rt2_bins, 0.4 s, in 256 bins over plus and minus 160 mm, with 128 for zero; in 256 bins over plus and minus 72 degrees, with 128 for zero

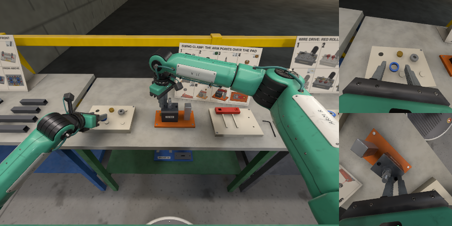R 622 31 926, -1 0 -100, -81 59 1, 13. L 578 328 897, 79 -13 -60, -16 -99 0, 54. Base. Head 0 46. Camera 136 2 1373, 69 0 -72, 0 -100 0

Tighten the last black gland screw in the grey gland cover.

0 128 128 128 128 128 128 255 128 128 128 128 128 128 131 128 128 128 128 128
